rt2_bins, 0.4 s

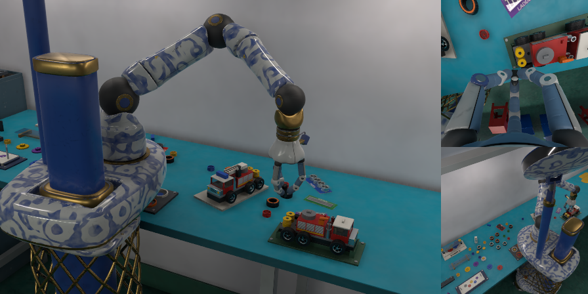R 84 -476 145, 2 -1 -100, -77 -64 -1, 11, tips 0 -13 146, 12 7 146, -11 7 146. Base. Camera -1096 -694 757, 87 30 -39, 33 -94 2

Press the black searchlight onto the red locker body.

0 131 98 128 129 130 22 255 128 128 128 128 128 128 128 128 128 128 128 128
